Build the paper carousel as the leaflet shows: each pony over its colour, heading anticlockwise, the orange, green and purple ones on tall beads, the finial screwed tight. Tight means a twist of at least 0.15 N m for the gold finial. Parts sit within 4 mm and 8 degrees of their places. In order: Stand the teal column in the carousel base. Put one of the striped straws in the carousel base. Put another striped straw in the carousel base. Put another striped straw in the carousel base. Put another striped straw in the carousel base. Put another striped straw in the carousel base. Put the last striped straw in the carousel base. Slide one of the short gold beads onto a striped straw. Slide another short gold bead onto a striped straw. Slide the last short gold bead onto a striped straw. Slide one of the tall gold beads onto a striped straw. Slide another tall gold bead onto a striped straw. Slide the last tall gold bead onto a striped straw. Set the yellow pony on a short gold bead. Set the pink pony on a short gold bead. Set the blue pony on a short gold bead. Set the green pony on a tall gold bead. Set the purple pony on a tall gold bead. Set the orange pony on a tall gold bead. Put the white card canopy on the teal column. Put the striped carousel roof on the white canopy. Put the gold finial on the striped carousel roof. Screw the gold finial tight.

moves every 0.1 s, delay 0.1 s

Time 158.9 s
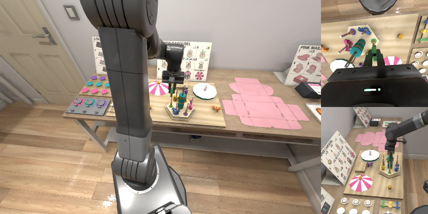C550 R516626382500600500401500511012e483510316

R502504498
R501504499
R500504499
R500505499
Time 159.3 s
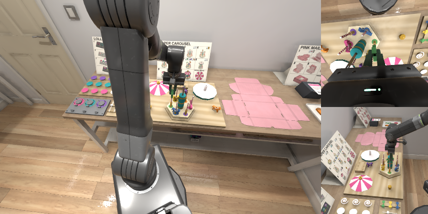C550 R516628382500600500401500511012e484511317

R500505499
R500505500
R499504499
R499503499
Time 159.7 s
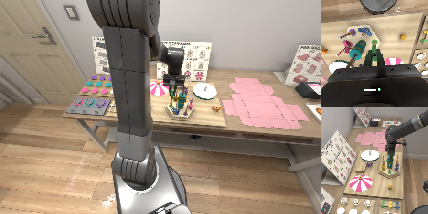C550 R517630382500600500401500511012e484511318

hold
hold
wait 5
R499511499
R499523499500500499500
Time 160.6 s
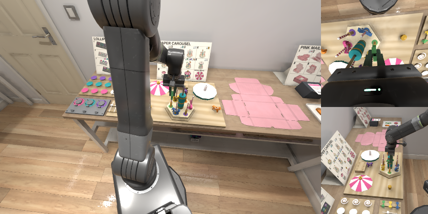C550 R517631382500600500401500511012e484512319

R499530500
R499529500
R500523499
R500514499500500500510
